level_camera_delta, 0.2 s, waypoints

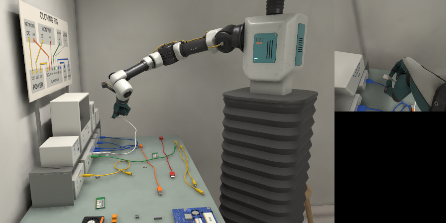R -276 328 1374, -39 91 10, 19 -3 98, 3, tips 18 33 107, 18 56 109, 7 45 63, -10 43 56, -22 42 51. Base. Camera 470, 0 21 98, 100 0 0

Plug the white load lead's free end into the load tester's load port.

R474498498499486502497t500507496i502489493m500501499r500500501l500500500 B500500500
